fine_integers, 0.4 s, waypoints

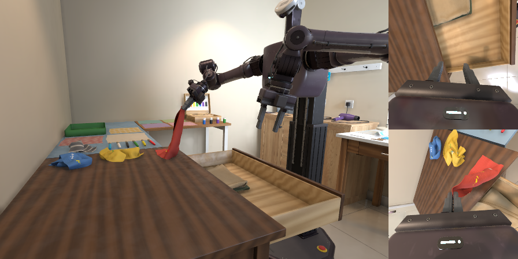R 575 -160 369, 69 3 -72, -59 -55 -59, 2. L 442 296 334, 17 -17 -97, -92 32 -21, 49. Base. Camera 957 872 451, -38 -91 -17, -92 39 0
57490,-16010,36882,-23085,12171,-9077,187,44196,29569,33360,-17696,25232,-3650,4931,0,0,0

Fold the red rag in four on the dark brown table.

57388,-15274,39303,-25078,8983,-8419,0,43784,29063,32859,-19016,25176,-4885,5231,110,3,8
